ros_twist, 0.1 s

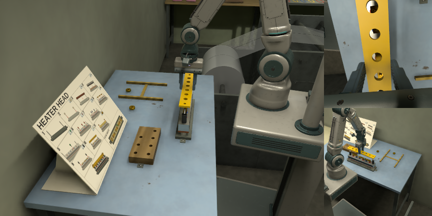R 383 28 164, 1 1 -100, 99 17 1, 42. Base. Camera 162 1023 702, 27 -80 -54, -95 -32 -1

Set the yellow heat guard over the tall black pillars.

twist: {linear: {x: 0.002, y: -0.002, z: -0.026}, angular: {x: 0.00, y: 0.00, z: 0.00}}
gripper: {position: 0.032}
cmd_vel: {linear: {x: 0.000, y: 0.000}, angular: {z: 0.00}}
